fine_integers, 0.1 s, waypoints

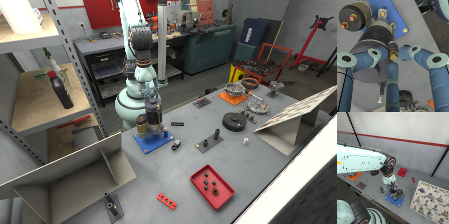R 243 -57 257, 0 0 -100, -43 90 0, 18, tips 0 -17 146, 15 9 146, -15 8 147. Base. Camera 802 -302 658, -64 41 -65, 55 84 -1
24277,-5728,25707,7004,-30620,-46,1767,0,-1683,14606,1457,879,14648,-1458,806,14658,0,0,0

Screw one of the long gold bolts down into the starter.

24264,-5734,25679,6845,-30646,-36,998,0,-1343,14605,1100,608,14643,-1091,624,14654,-4,0,0
